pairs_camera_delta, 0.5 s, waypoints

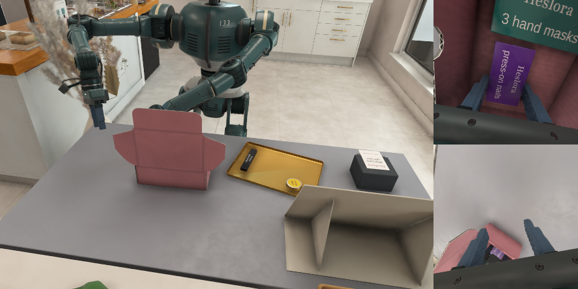R -399 -68 1039, 10 96 27, -57 -17 81, 60. L -203 77 1129, -3 83 56, -11 56 -82, 54. Base. Camera 720, 3 -83 -56

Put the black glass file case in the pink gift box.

R: position x=+0 y=+0 z=+0 | L: position x=+1 y=-16 z=-11 grip=+10 | base forward=+0 left=+0 turn_left=+0.0
